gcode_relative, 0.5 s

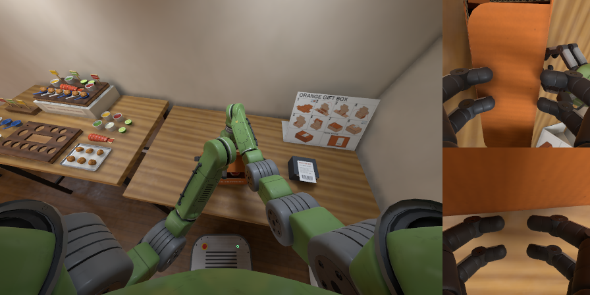R 586 -22 914, -14 18 -97, 1 98 18, 22, tips 19 -19 131, 18 19 130, -18 19 131, -18 -19 130. L 436 6 1042, 42 1 -91, 91 1 42, 47, tips 18 31 129, 18 -32 131, -18 -32 131, -18 32 131. Base. Head 0 54. Camera 107 0 1612, 58 0 -81, 0 -100 0

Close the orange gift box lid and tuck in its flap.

T1 G91 G1 X-9.9 Y0.2 Z0.1 A-0.2 B0.0 C0.0 S22.0
T2 G91 G1 X3.6 Y0.4 Z-55.2 A0.5 B-9.7 C-0.2 S48.8
T2 M100 (thumb) 0.1 0.1 0.9
